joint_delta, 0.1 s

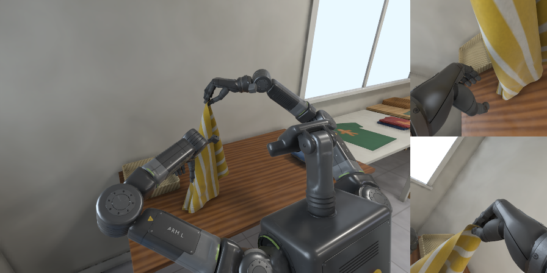R joints 134 20 -68 73 94 -49 15, 585 65 481, 41 52 -74, 46 59 67, 0, tips 16 37 125, 21 51 126, 4 50 126, -13 47 121, -28 49 109. L joints 147 49 -105 113 86 -83 72, 522 206 207, 0 0 -100, -99 -17 0, 57, tips 15 -11 124, 21 -83 125, 4 -82 125, -12 -82 122, -28 -85 109. Torso joints 130. Base. Camera -160 429 701, 83 -38 -41, -44 -90 -5

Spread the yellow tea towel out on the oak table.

R499500501499501500497500t506545473i497474486m501485491r500500500l500500500 L501497500502501497509501t500500500i500500500m500500501r500500500l500500501 B500500500
